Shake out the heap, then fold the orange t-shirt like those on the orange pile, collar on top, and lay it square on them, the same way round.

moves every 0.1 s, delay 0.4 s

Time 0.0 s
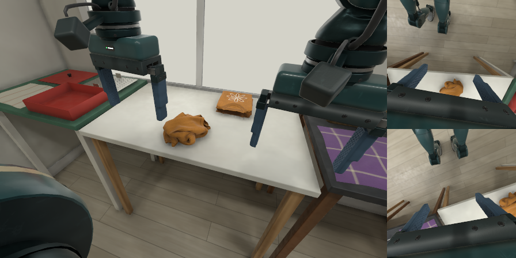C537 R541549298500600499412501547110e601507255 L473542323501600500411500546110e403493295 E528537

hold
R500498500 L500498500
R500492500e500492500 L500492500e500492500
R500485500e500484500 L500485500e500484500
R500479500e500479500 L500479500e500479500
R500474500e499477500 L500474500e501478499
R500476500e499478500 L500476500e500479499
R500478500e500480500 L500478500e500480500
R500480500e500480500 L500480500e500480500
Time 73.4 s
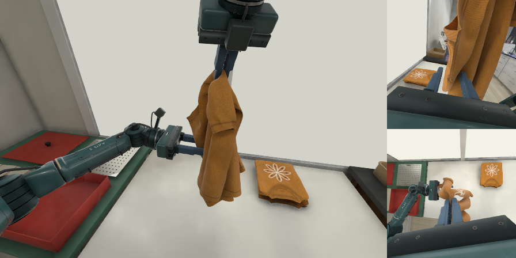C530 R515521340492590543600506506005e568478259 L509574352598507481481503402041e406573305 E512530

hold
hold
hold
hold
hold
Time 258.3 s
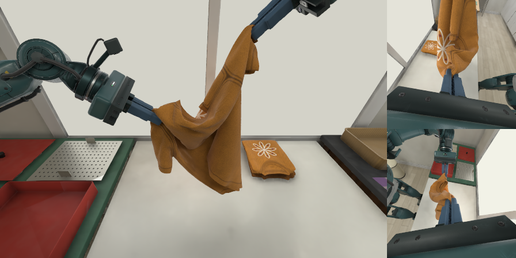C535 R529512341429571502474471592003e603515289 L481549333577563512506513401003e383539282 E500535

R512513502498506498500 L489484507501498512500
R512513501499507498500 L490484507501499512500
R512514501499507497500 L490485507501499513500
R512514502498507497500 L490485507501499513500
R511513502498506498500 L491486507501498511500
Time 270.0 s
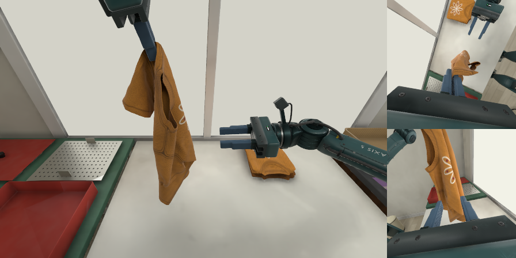C535 R519571339401513510509493599043e619563274 L481519341518593534511532406003e412503293 E500535

hold
hold
hold
L500500500500496499500
L500500500499492497500
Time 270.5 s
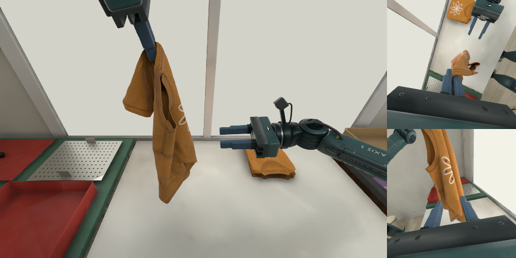C535 R519571339401513510509493599043e619563274 L481519341518593534511532406003e412503293 E500535

L500500500499489496500e499496497
L500500500499488496500
L500499500499488496500
L500500500498487496500
L500500500498486495500
L500500500498485494500
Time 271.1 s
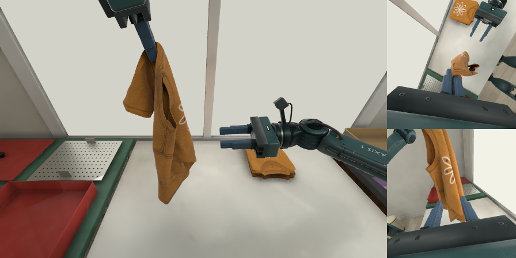C535 R519571339401513510509493599043e619563274 L481520341517592535524530408003e412502292 E500535

L500499500498485494500
L500499500498484495500
L500500500498484494500
L500500500499484494500
L500500500498483494500
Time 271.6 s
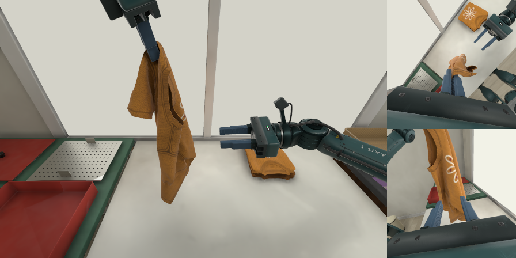C535 R519571339401513510509493599043e619563274 L481520341517592536550523416003e411502291 E500535

L500500500498483494500
L500500500498484494500
L500500500499484494500
L500500499499484493500
L500499499498484493500
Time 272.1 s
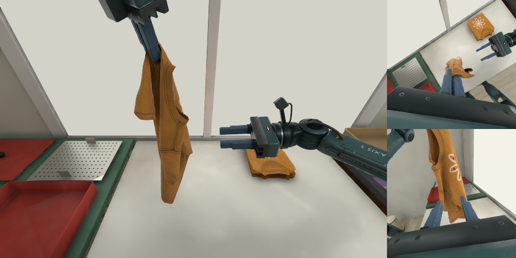C535 R519571339401513510509493599043e619563274 L481520341515592537575513436003e412501291 E500535

L500499500498484494500
L500500501498485494500
L500501500499486495500
L500500500499487495500e499495496
L500499500499488495500
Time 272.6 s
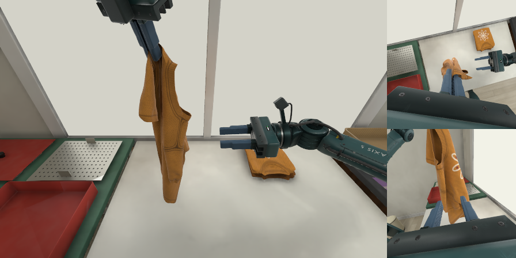C535 R519571339401513510509493599043e619563274 L481519341515591539592501461003e411500290 E500535

L500499500499489495500
L500500500499490496500
L500500500499491496500
hold
L500500500500498499500
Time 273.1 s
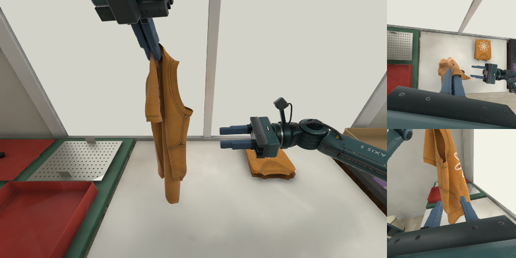C535 R519571339401513510509493599043e619563274 L481520341514591540599491486003e411498288 E500535

hold
hold
hold
hold
hold
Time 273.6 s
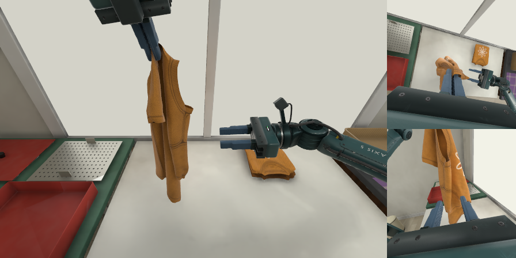C535 R519571339401513510509493599043e619563274 L481520341514590541599486497003e411498288 E500535

hold
hold
hold
hold
R494500499499501501500
R487500497
